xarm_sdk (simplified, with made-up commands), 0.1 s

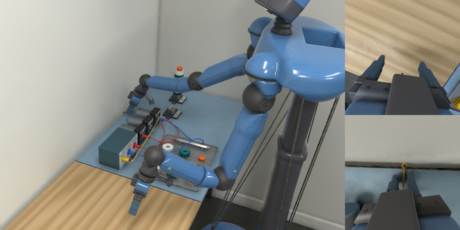R 734 -398 868, 41 1 -91, 3 -100 0, 26. L 459 406 966, 23 12 -97, 1 -99 -12, 94. Base. Camera 181 1439 2012, 14 -84 -52, -98 -20 7
right.set_servo_cartesian([733.8, -397.9, 868.2, -180.0, -24.0, 1.8])
right.set_gripper_position(239)
left.set_servo_cartesian([459.2, 406.3, 966.0, -173.1, -13.3, -0.8])
left.set_gripper_position(850)
base.move(0.0, 0.0, 0.0)

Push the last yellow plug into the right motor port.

right.set_servo_cartesian([733.7, -397.9, 868.7, -180.0, -24.0, 1.8])
right.set_gripper_position(194)
left.set_servo_cartesian([459.1, 406.3, 966.0, -173.1, -13.3, -0.8])
base.move(0.0, -0.1, 0.0)
